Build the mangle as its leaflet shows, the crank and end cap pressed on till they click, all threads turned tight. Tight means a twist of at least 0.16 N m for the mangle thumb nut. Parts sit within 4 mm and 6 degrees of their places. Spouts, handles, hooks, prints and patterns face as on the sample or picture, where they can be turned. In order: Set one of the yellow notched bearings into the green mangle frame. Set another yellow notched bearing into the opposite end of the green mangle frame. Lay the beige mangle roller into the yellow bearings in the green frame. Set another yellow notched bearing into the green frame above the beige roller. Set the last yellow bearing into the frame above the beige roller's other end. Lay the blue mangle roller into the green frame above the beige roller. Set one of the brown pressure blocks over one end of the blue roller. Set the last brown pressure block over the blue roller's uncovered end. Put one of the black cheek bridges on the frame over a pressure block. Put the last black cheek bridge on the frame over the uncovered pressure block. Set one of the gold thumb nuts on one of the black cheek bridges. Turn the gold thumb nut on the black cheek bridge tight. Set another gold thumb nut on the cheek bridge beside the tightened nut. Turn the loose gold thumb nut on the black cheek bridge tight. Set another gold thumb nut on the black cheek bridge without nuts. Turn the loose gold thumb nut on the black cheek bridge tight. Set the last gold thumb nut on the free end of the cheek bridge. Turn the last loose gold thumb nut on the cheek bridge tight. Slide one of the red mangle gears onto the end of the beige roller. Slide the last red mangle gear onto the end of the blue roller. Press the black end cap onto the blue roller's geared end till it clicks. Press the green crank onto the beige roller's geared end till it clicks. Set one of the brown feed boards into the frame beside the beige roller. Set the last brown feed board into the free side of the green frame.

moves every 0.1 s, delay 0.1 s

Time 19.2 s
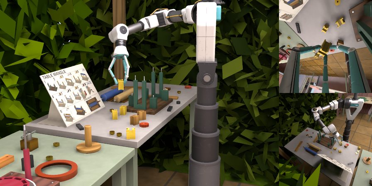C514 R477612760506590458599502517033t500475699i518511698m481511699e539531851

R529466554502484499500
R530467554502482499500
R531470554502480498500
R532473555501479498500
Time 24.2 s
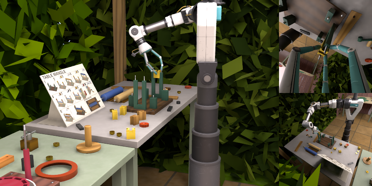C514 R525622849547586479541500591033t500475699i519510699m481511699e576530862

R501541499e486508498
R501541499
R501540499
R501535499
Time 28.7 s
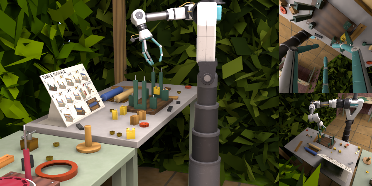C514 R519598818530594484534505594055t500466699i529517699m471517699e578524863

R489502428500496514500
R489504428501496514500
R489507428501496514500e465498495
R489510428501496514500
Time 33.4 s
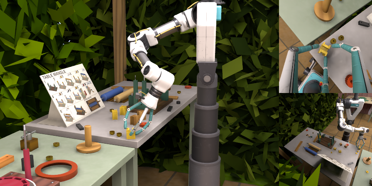C514 R489656677448585499498500600041t500474699i523513699m476514699e498561755

Rt500505500i492496500m509495500
Rt500502499i497497499m503498499
R501500500t500507497i492494497m507495497
Rt500510496i491493496m509493496
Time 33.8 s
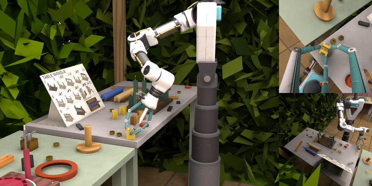C514 R489656677448585499498500600036t500475700i520513700m479513700e498561755

Rt500510497
Rt500511497i491492497m510492497
Rt500511498i492492497
Rt500510498m509492497
hold
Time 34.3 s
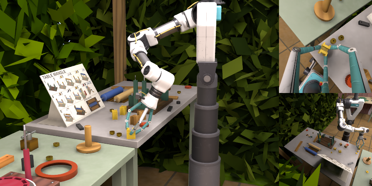C514 R489656677448585499498500600033t500476699i519512699m480512699e498561756

hold
R501493500500501500500
R501487501500503499500i492491497m508491497
R501482507498508497500
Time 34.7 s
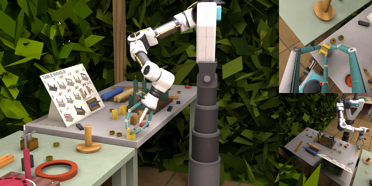C514 R489655677448585499499500600033t500476699i519512699m480512699e497560756

R501481514497514495500
R500482520495519493500
R500483522495522493500i493491497
R501484523495524493500
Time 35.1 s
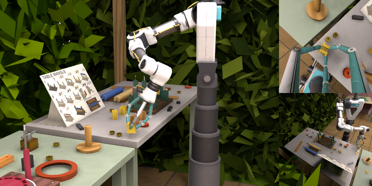C514 R489650683454589504517504598033t500476699i519511699m480512699e497560762

R501484523496524493500
R502484523497524493500
R501485523498524494500
R501485523498525495500
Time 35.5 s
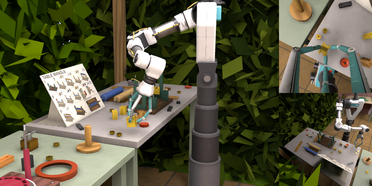C514 R490645691464592511543506590034t500476699i519511699m480512699e497561768

R501485523498525495500t500511497i494491497m507491497
R501485523498525495500e501499517
R501485524499525496500e497490515
R501485524499525497500e497489515
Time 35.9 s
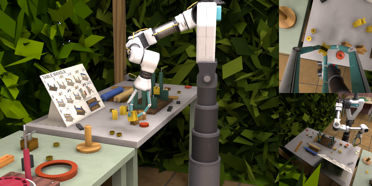C514 R491640700473595518567505574034t500475699i519511698m480511699e497561774

R501485524499525497500e495483515
R501486524499525497500e496483516
R501486524500526497500e494478516
R501486524500526498500i495492498m506491498e495478517
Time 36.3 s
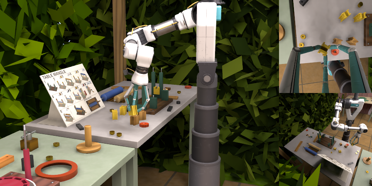C514 R492636710484596524587503549034t500475699i519511698m480511699e496556779

R501486524500526498500e497482518
R501486525500525498500e498480520
R501486525500525498500e500483523
R501486525500525499500e502487523
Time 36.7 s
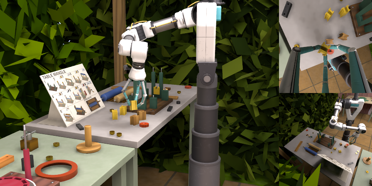C514 R492632717492596527597501525034t500475699i519511699m480511699e495549785

R502486525500525499500e502484523
R502487526500526499500e502481523
R501486526500526499500
R502487526501526499500
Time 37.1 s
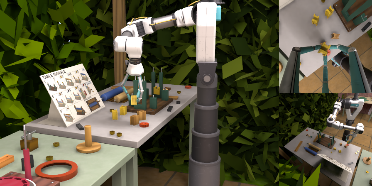C514 R493628726501596528600500496034t500475699i519511699m480511699e495544793

R502487526501525499500
R502487526501525499500
R502487526500525500500
R501486526500525500500
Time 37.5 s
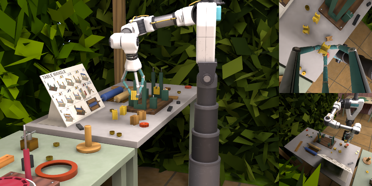C514 R494624735509596526595500468034t500475699i519511699m480511699e498543803

R502486526500525500500
R501486526500525499500
R502486526500526499500
R502485526501526498500
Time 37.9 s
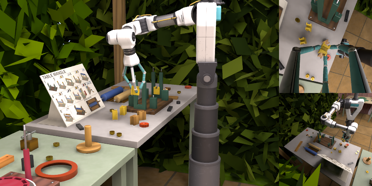C514 R494619743517596522582499443034t500475699i519511699m480511699e503542813

R502485526501525498500
R501484525500525498500
R501485525500525498500
R501484525500525498500
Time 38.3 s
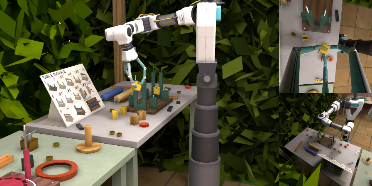C514 R495615752525596516562497421034t500475699i519511699m480511699e509541823

R502484526500525497500
R501484525500525497500
R502484525500525496500
R502484525500525495500
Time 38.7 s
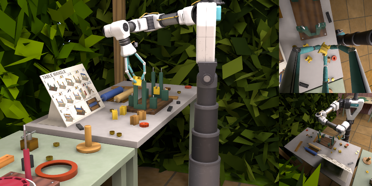C514 R496610760531595508537495407034t500475699i519511699m480511699e516539832

R501483525500525495500
R501483525500525495500
R501483525501525494500
R502484525501524493500
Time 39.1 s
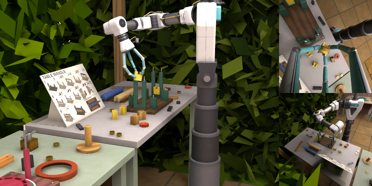C514 R496605768538593498509494401034t500475699i519511699m480511699e524538839

R502485525501524493500
R502487525501524492500
R501491525501524492500
R501501524502523491500
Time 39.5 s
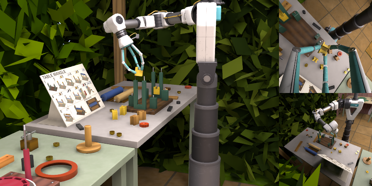C514 R497600776544589487481495402034t500475699i519511699m480511699e531537845

R501511522502521491500
R502519516502515493500
R502522510501509496500
R501517504
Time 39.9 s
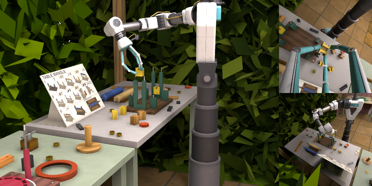C514 R497605782548585480462499407034t500475699i519511699m480511699e535539847

R501511500
hold
hold
hold
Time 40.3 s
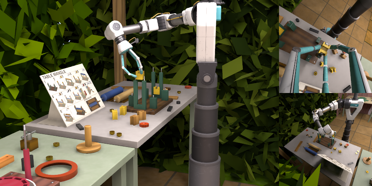C514 R497608782548585480461500408034t500475699i519511699m480511699e536540847

R501498499500501500500
hold
hold
hold
hold
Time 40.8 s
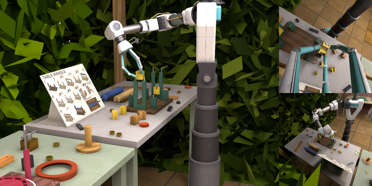C514 R497608782548585479460500408034t500475699i519511699m480511699e536540848

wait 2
R500501497501499500500
R499503496502499500500
R499506496
R499507497502500500500
R501508498
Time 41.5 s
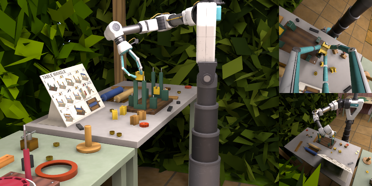C514 R497609782548586481461501408034t500475699i519511699m480511699e534541846

R501510498e499501499
R501517498
R501525498
R501533499
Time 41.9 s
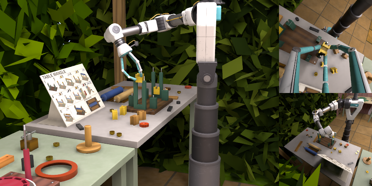C514 R497614782548586481461502408034t500475699i519511699m480511699e534542846

R501538499
R501541499
R501542498
R500543499
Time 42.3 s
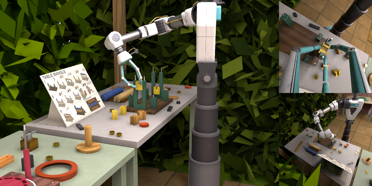C514 R497626782548585481461502408034t500475699i519511699m480511699e534547844

R501542499
R500537499
R501530499
R501521498
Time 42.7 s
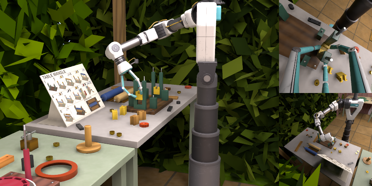C514 R496640782548585481461502408034t500475699i519511699m480511699e533553842

R501515499
hold
hold
hold
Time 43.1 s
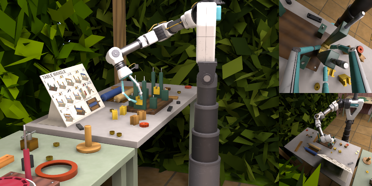C514 R497645782548586481461502408034t500475699i519511699m480511699e533555841

hold
Rt500506499i498496500m503496499
Rt500501500i500500501m500500501
Rt500499500i501500500m499500500
Rt500498500i501501500m498500500
R501500499i502501499m498501499
Rt500498500i503501500m497501500
Rt500495500i506503500m494503500
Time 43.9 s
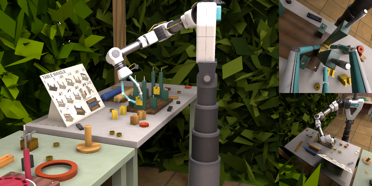C514 R496645782548586481461502408041t500471700i523513699m477513699e533555841

Rt500496500
Ri504503500
Rm499501500
hold
hold
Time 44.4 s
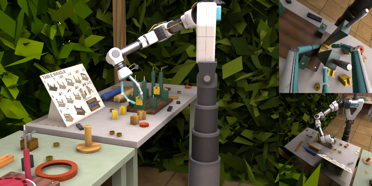C514 R496645782548586481461502408050t500468700i527516699m473515699e533555841

R501492498
R501484498
R501470499
R501458499
R501447499
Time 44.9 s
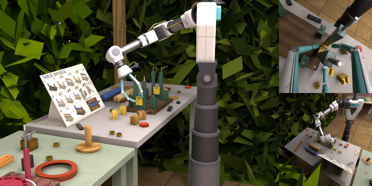C514 R497640781548586481461502408050t500468700i527516699m473515699e533552843

R501441499
R500438499
R501438499e502475508
R501438498e500474506
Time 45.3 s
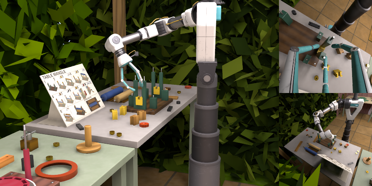C514 R496621782548586481461502408050t500468700i527516699m473515699e534544846

R501442500500499500500t500497500i503501501m497502501
R499456506498495502500t500492500i507504501m492505501
R498473512496490505500t500487500i512507500m488507500
R496492519494485508500t500487500i512507500m488507500
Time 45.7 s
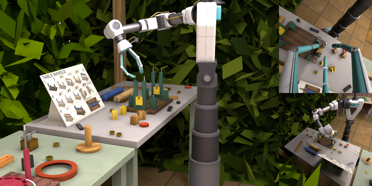C514 R496604783547586482463500407062t500462700i532518700m468519700e535537848

R496504524494482510500
R495511527494480510500
R495514528494479511500
R495515529494479511500
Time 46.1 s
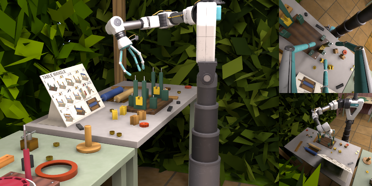C514 R494605791541590484483490402084t500452700i542524700m458524700e540537850

R494516529495479511500
R494516531495479511500
R493517532496479511500
R493518534496478510500
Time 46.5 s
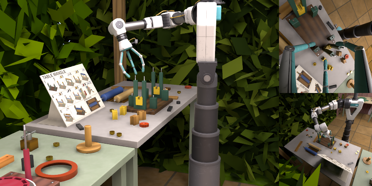C514 R491611801533593487508483402084t500452700i542524700m458524700e546537853

R493520536497478510500
R492522540497478510500
R491524544498478510500
R490526549498478510500
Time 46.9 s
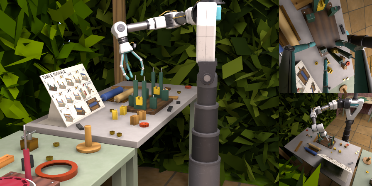C514 R487620816525596490537481409084t500452700i542524700m458524700e551537856

R489527551499478510500
R489527551499478510500
R490526548499477509500
R490525546500477509500
